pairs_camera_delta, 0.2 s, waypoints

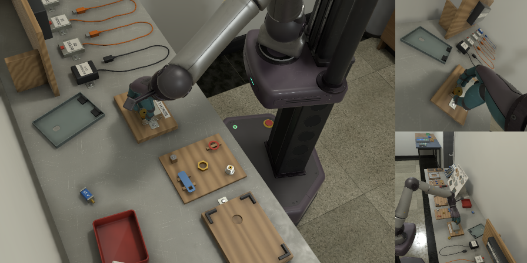R -144 -55 1213, -6 60 80, -60 -66 44, 30, tips 14 24 124, 24 69 125, 7 70 125, -10 41 66, -22 39 60. Base. Camera 1013, 6 -59 -80

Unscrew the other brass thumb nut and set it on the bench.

position x=+1 y=+2 z=+1 rotation rx=-1.6 ry=+20.3 rz=+26.6 grip=-1 thumb thumb_x=+0 thumb_y=+0 thumb_z=+0 index index_x=+0 index_y=+0 index_z=+0 ring ring_x=+0 ring_y=+0 ring_z=+0 little little_x=+0 little_y=+0 little_z=+0
